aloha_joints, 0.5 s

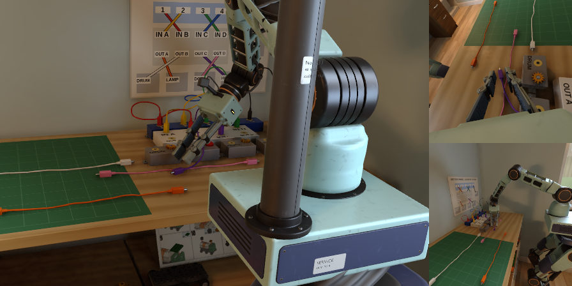R joints -3 62 -25 82 58 86 23, 517 60 49, -26 69 -68, 93 35 0, 27. Torso joints 351. Base. Camera -597 453 501, 87 -37 -34, -37 -93 6
[-0.052, 1.075, -0.445, 1.426, 1.005, 1.504, 0.406, 0.20, 0.351, 0.000, 0.000, 0.000]

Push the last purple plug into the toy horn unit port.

[-0.058, 1.103, -0.427, 1.440, 1.020, 1.465, 0.386, 0.20, 0.351, 0.000, 0.000, 0.000]
